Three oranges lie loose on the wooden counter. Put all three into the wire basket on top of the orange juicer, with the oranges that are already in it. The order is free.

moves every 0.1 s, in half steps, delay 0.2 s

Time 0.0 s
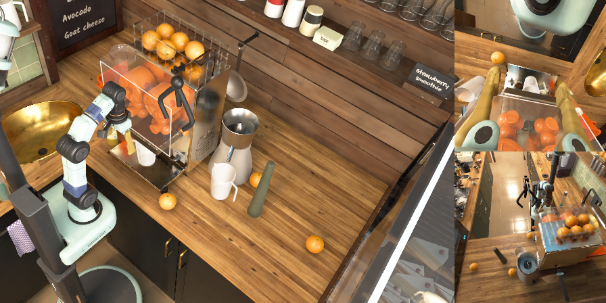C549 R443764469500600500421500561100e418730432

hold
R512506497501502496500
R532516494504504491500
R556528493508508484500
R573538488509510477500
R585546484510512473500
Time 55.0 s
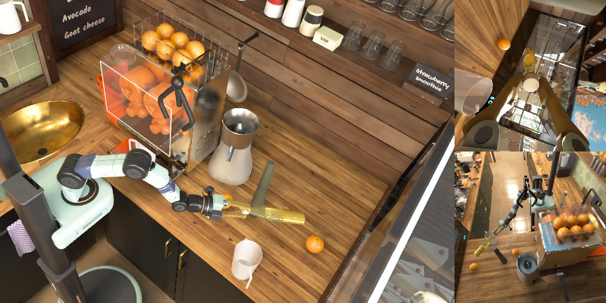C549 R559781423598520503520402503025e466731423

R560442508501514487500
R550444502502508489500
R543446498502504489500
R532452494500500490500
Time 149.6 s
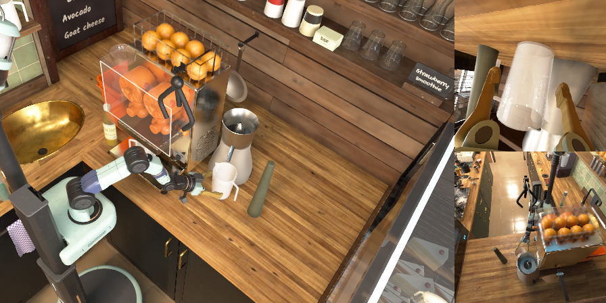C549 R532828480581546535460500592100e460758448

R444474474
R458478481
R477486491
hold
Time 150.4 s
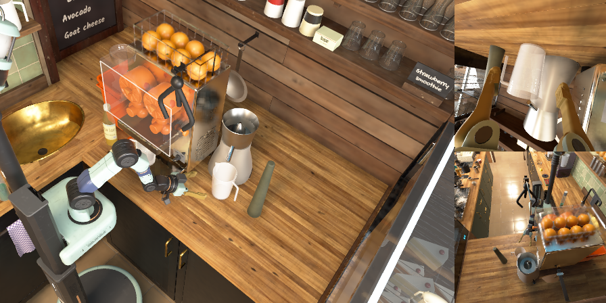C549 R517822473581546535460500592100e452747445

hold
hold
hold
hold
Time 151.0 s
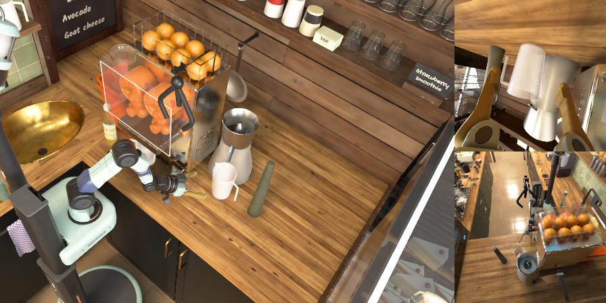C549 R517822473581546535460500592100e452747445

done
